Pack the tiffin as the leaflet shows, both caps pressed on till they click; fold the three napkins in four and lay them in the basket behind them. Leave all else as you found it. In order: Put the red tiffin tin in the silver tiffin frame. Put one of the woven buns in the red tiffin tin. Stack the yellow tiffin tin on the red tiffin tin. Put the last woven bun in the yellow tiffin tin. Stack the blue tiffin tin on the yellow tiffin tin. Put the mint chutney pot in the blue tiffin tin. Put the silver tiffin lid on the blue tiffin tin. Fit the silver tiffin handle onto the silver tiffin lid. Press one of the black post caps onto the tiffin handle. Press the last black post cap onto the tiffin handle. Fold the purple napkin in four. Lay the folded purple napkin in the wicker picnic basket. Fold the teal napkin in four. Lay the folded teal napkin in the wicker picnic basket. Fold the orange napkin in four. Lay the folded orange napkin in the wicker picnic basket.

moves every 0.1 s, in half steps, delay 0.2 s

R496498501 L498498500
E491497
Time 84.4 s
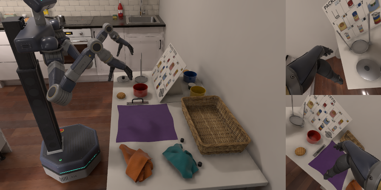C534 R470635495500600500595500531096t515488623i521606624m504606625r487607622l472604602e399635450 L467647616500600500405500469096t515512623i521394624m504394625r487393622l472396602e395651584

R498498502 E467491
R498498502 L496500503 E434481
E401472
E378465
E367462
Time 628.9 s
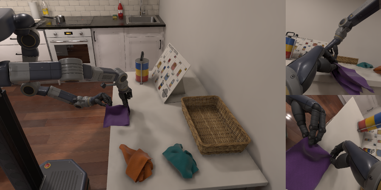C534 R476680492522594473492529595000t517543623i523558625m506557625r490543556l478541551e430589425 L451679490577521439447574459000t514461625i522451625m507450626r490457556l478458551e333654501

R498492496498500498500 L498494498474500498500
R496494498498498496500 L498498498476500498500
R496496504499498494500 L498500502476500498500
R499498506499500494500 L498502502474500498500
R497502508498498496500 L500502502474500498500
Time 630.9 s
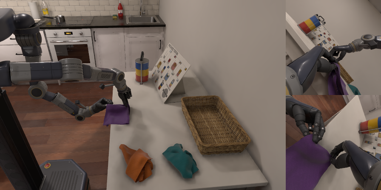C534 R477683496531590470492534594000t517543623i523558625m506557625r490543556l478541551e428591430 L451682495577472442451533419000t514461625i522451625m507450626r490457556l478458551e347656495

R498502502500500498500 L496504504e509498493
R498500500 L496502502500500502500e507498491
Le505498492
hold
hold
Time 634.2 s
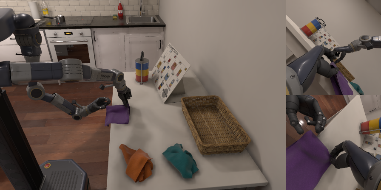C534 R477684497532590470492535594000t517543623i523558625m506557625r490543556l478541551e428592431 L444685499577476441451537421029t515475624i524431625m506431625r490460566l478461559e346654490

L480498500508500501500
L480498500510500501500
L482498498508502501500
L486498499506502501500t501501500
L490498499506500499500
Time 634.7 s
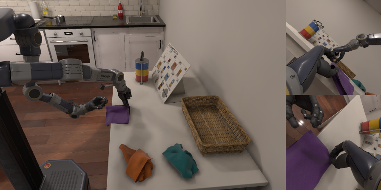C534 R477684497532590470492535594000t517543623i523558625m506557625r490543556l478541551e428592431 L439685499577482439450543425031t514476624i524430625m506430625r490460566l478461559e343653486

L492498499
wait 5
Rt500512495
Rt499504499i499495499m500497499r500498503l501498502
Rt499494501i500501500m500502500r500498507l501498506
R496498500t498492501i500502500m500503500r500499505l500499505
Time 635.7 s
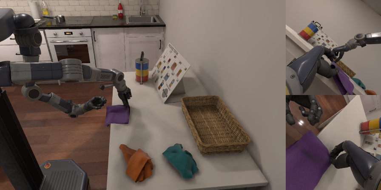C534 R477684497532590470492535594000t517543623i523558625m506557625r490543556l478541551e428592431 L437685499577483438450546426032t515477624i524430625m506430625r490460566l478461559e343653485

Rt499491501i501503500r500500503l500499503
Rt499495501r500500502l500500502
Rt500496501i500503501m500503501
Rt500499500i500501500m500502500r500500502l500500502
Rt500496500i500505500m500505500r500500502l500500502
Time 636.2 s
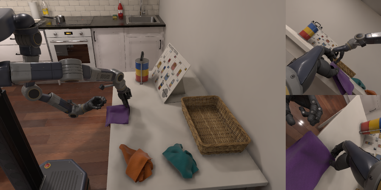C534 R476684497532590470492535594011t515534624i524560625m506559625r490541563l479539557e428592431 L437685499577483438450546426032t515477624i524430625m506430625r490460566l478461559e343653485

Ri500504500
hold
Rr500500501
Rt500497500i500503500m500503500
hold
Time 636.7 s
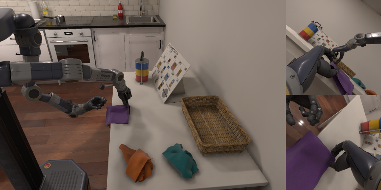C534 R476684497532590470492535594020t515529624i524565626m506565625r490541565l478539559e428592431 L437685499577483438450546426032t515477624i524430625m506430625r490460566l478461559e343653485

R498498500
hold
R496496500t500497500i500503500m500503500
R496492500502500500500t500499500i500500499m500501500
R494484497504500500500t500495500i500505500m500505500
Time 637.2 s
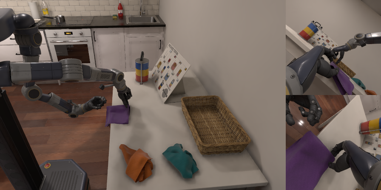C534 R476684497532590470492535594026t515526624i524568626m506568625r490541566l478539560e427592432 L437685499577483438450546426032t515477624i524430625m506430625r490460566l478461559e343653485

R492476497508502501500t501499500i500501500m500501500
R493472493510504501500t501495500i500504500m500504500
R491472489512508503500t500499500i500501500m500500501
R489472485514512503500t500496500i500503500m500503500
R491472485514512503500t500499500i500501500m500501500
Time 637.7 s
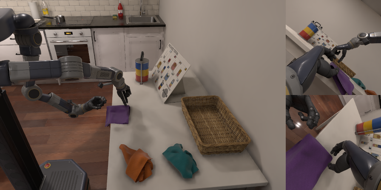C534 R475679497531592475494529596035t515522624i524572625m507572625r490541566l478539560e430587427 L437685499577483438450546426032t515477624i524430625m506430625r490460566l478461559e343653485

R491472485514512503500t500497500i500503500m500503500
R489472485514512503500t500499500i500501500m500501500
R491472485514512503500t500497500i500502500m500502500
R491472485514512503500t500499500m500501500
R489474485514510503500t500498500i500502500m500502500
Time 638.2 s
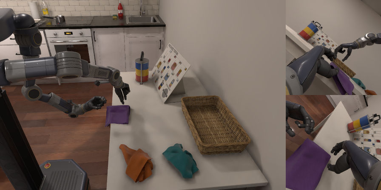C534 R473672493526595484504516599040t515519624i524575625m507575625r490541566l478539560e433579417 L437685499577483438450546426032t515477624i524430625m506430625r490460566l478461559e343653485

R489474485512510503500t500499500i500501500m500501500
R491474487512510503500t500498500i500502500m500502500
R493476489512510503500
R493482491510508503500
R495488493506506503500
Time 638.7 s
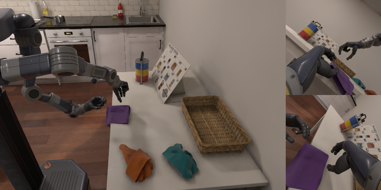C534 R471665490522597493514504599045t515517624i524577625m507577625r490541566l478539560e433571408 L437685499577483438450546426032t515477624i524430625m506430625r490460566l478461559e343653485

R496494496
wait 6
R498500500
hold
hold
hold
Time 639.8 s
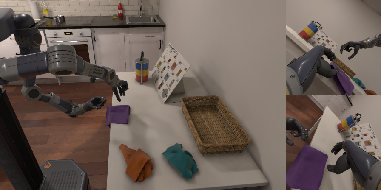C534 R470663489520598496518500598046t515516624i524578625m507578625r490541566l478539560e433569406 L437685499577483438450546426032t515477624i524430625m506430625r490460566l478461559e343653485

B496503500
B486510500
B473519500
R487494507 B463526500
B457530500
B457530500
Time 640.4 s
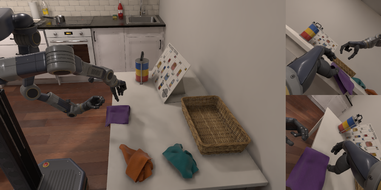C534 R465664492519598497518500598046t515516624i524578625m507578625r490541566l478539560e427568409 L432685502577484438450546426032t515477624i524430625m506430625r490460566l478461559e337653488

B462527500
L506502497 B471520500
R509504493 B483512500
hold
hold
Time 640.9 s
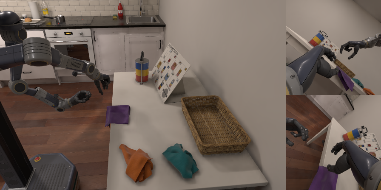C534 R441663507521598496518501598046t515516624i524578625m507578625r490541566l478539560e404569422 L408685516577483438451546426032t515477624i524430625m506430625r490460566l478461559e314653502

hold
hold
hold
hold
hold
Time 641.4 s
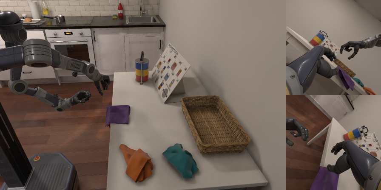C534 R441663506520598496518500598046t515516624i524578625m507578625r490541566l478539560e403569423 L408685516577484438450546426032t515477624i524430625m506430625r490460566l478461559e313653502

hold
hold
hold
hold
R494500497
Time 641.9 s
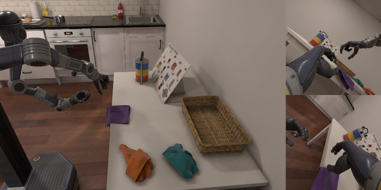C534 R440663507520598496518500598046t515516624i524578625m507578625r490541566l478539560e403569423 L408685516577483438450546426032t515477624i524430625m506430625r490460566l478461559e313653502

R493506491500500502500
R493514483500498504500e503516486
R490520477499498506500e503518484
R487524471501498508500e502516476
R481528464501496510500e502520472
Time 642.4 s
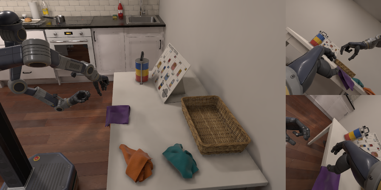C534 R439665505519598496517501599046t515516624i524578625m507578625r490541566l478539560e403570422 L408685516577483438450546426032t515477624i524430625m506430625r490460566l478461559e313653502

R477532462503496510500e501524464
R473534460503496510500e500530458
R472534457505496512500e498532456
R468534457509496513500e496534453
R463534459511496513500e492536449
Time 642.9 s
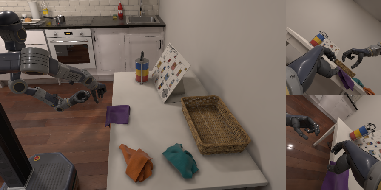C534 R434673496510599498514500599046t515516624i524578625m507578625r490541566l478539560e404575413 L408685516577483438450546426032t515477624i524430625m506430625r490460566l478461559e313653502

R461532460513498513500e489542445
R461528464517498512500e485540444
R463522469519500510500e481542444
R462518471521502508500e475544440
R464514475526504504500e471548441
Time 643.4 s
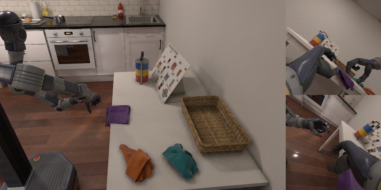C534 R424682485498599510512490599046t515516624i524578625m507578625r490541566l478539560e401585399 L408685516577483438450546426032t515477624i524430625m506430625r490460566l478461559e313653503

R470506479528508502500e467546443
R476500482528510500500e463546447
R481496484526514496500e458544448
R489494487527518492500e454546452
R495490488525520490500e450548455
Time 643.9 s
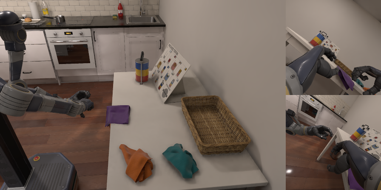C534 R416685480495594534518468593046t515516624i524578625m507578625r490541566l478539560e392597383 L408685516577483438450546426032t515477624i524430625m506430625r490460566l478461559e313653502

R501486486523522490500e447546459
R507484485521524488500e445544463
R512484483519528488500e445542469
R516484481517530487500e442540473
R516484479513530487500e444540479
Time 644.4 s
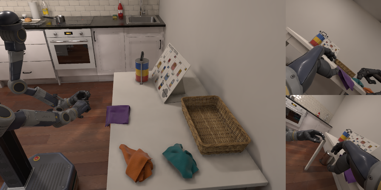C534 R416681476512583554532445578046t515516624i524578625m507578625r490541566l478539560e378610371 L408685516577483438450546426032t515477624i524430625m506430625r490460566l478461559e313653502

R518486476509530487500e443538483
R518488474507528489500e447534487
R518488474507528491500e449532491
R518490474505528492500e452530496
R516492473501526494500e456528498
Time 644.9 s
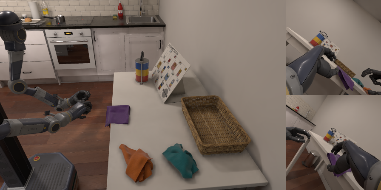C534 R422677470536574557544433559046t515516624i524578625m507578625r490541566l478539560e362620365 L408685516577483438450546426032t515477624i524430625m506430625r490460566l478461559e313653502

R514492475500522496500e458524500
R512492477500520496500e462522503
R510494481498518498500e470520503
R506496482498516498500e474518504
R505496484500514498500e478514504
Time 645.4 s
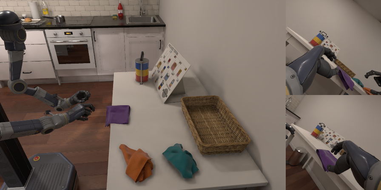C534 R428675462552571548553429546046t515516624i524578625m507578625r490541566l478539560e350627364 L408685516577483438450546426032t515477624i524430625m506430625r490460566l478461559e313653503

R503498488500510500500e484510505
R503498492498506500500e488508503
R500498496498504500500e492506503
hold
hold
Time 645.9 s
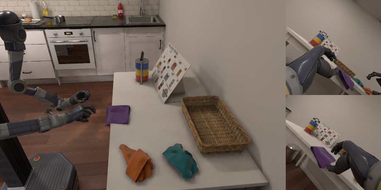C534 R430674458558571541558429541046t515516624i524578625m507578625r490541566l478539560e345630365 L408685516577483438450546426032t515477624i524430625m506430625r490460566l478461559e313653502

hold
hold
hold
R500498502
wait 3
L500498500
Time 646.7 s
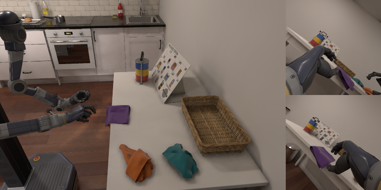C534 R430674458558571540558430541046t515516624i524578625m507578625r490541566l478539560e344631366 L408685516577483438450546426032t515477624i524430625m506430625r490460566l478461559e313653502

L506498499502504502500
L516498497506510505500
L529496494509516507500
L539496491515520509500
L545496488521524514500e507508535
L550498484524526518500e509508539
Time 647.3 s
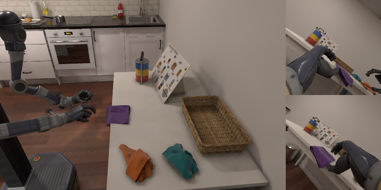C534 R430674458558571540558429541046t515516624i524578625m507578625r490541566l478539560e344631366 L413684515571490431442548434032t515477624i524430625m506430625r490460566l478461559e313654506

L552502484530526521500e506508551
L550504482538526523500e507508561
L547506486544522522500
L543506490548518520500
L539506493553512519500e506498573
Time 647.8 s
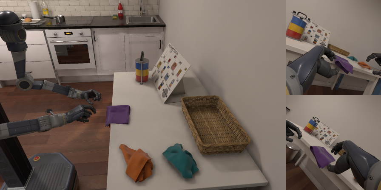C534 R430674458558571540558429541046t515516624i524578625m507578625r490541566l478539560e344631366 L426686509551524417420549465032t515477624i524430625m506430625r490460566l478461559e315656519

L532502497557506513500e505494579
L524498500558504505500e505488581
L518490500554502499500e507484579
L512482499549498490500e505478579
L504476496544498484500e505474577
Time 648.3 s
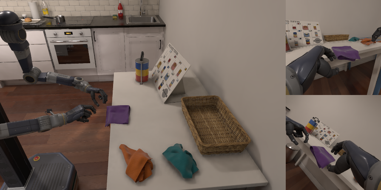C534 R430674458558571540558430541046t515516624i524578625m507578625r490541566l478539560e344631366 L435689509539567437413549498032t515477624i524430625m506430625r490460566l478461559e317655540

L495472492540500481500e506470571
L485466487532502479500e504468565
L479464484524504476500e503468558
L473468486520504478500e503468554
L469472485516504479500e502470546
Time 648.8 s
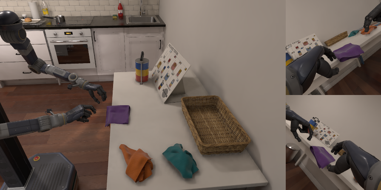C534 R430674458558571540558430541046t515516624i524578625m507578625r490541566l478539560e344631366 L435682507551578464422560518032t515477624i524430625m506430625r490460566l478461559e318647561

L469472483510506481500e503472538
L471476485505506486500e503474532
L475484490503506490500e504478526
L481490492503504492500e504486518
L490494495e503492508
